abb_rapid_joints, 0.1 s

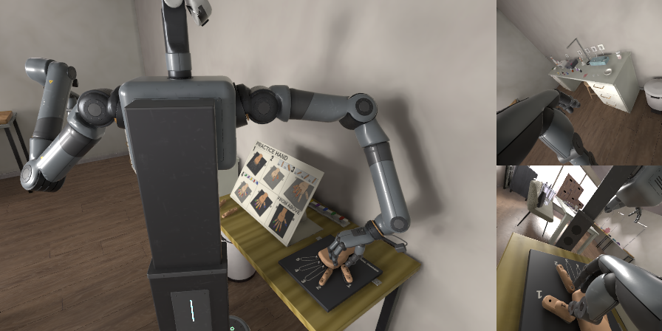R joints -1 90 -121 80 29 69 -31, -71 -486 55, 3 20 -98, 17 96 20, 26, tips 17 26 123, 25 68 124, 6 68 124, -13 40 67. L joints -6 42 46 140 63 -110 9, 374 450 441, 0 0 -100, -100 0 0, 96, tips 17 13 122, 29 -106 123, 6 -107 125, -18 -107 121. Torso joints 809. Base. Camera -716 -105 716, 91 -9 -42, -10 -99 0
T_ROB_R: MoveAbsJ [-1.4,90.2,-120.9,80.4,29.0,69.0,-31.4], vmax, fine, tool0;
T_ROB_R: g_MoveTo 25.9;
T_ROB_R: Set_thumb [16.6,25.5,123.4];
T_ROB_R: Set_index [25.5,68.1,124.4];
T_ROB_R: Set_middle [5.6,67.7,124.3];
T_ROB_R: Set_ring [-13.1,40.4,67.1];
T_ROB_L: MoveAbsJ [-5.7,42.0,45.8,139.7,63.0,-109.9,9.3], vmax, fine, tool0;
T_ROB_L: g_MoveTo 96.0;
T_ROB_L: Set_thumb [16.9,12.6,122.0];
T_ROB_L: Set_index [29.1,-106.0,123.5];
T_ROB_L: Set_middle [5.6,-106.9,124.6];
T_ROB_L: Set_ring [-18.0,-107.0,121.0];
Set_torso [808.8];
Set_base [0.0,0.0,0.0];

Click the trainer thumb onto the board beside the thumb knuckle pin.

T_ROB_R: MoveAbsJ [-1.7,93.3,-120.5,85.1,29.3,62.3,-35.0], vmax, fine, tool0;
T_ROB_R: Set_thumb [16.7,25.5,123.4];
T_ROB_R: Set_index [25.2,68.2,124.3];
T_ROB_R: Set_middle [5.6,67.8,124.2];
T_ROB_R: Set_ring [-13.1,41.1,66.8];
